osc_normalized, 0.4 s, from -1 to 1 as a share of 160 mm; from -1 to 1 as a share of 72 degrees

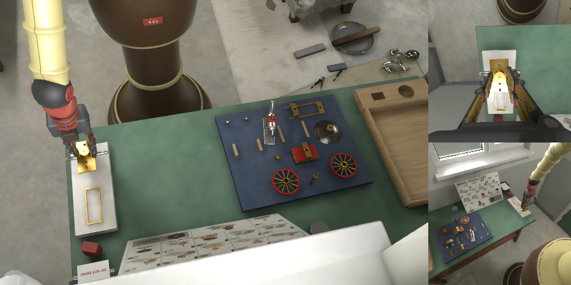R 557 -267 108, -1 0 -100, 3 100 0, 33. Camera 1151 -96 1126, -46 16 -88, 26 97 4

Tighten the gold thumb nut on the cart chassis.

[0.003, 0.000, 0.002, 0.001, 0.000, 0.652, 0.50]
